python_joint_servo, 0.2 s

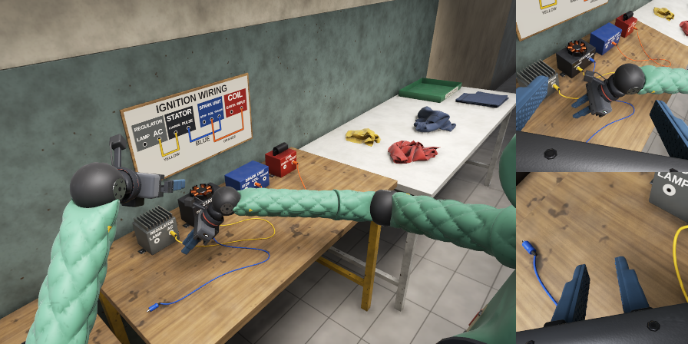R joints 66 16 -69 85 -116 58 2, 899 180 105, 34 59 -73, 86 -50 0, 29. L joints 51 51 -19 118 -98 71 -1, 758 269 436, 60 -66 -46, -75 -66 -3, 110. Torso joints 676. Camera 35 482 830, 72 -50 -47, -59 -80 -6
right.servo_j([1.150, 0.285, -1.199, 1.479, -2.033, 1.005, 0.036])
right.gripper.move(0.029)
left.servo_j([0.885, 0.889, -0.329, 2.061, -1.707, 1.240, -0.025])
left.gripper.move(0.110)
torso.move(0.676)

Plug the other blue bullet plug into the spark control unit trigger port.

right.servo_j([1.149, 0.229, -1.215, 1.445, -1.934, 1.001, -0.129])
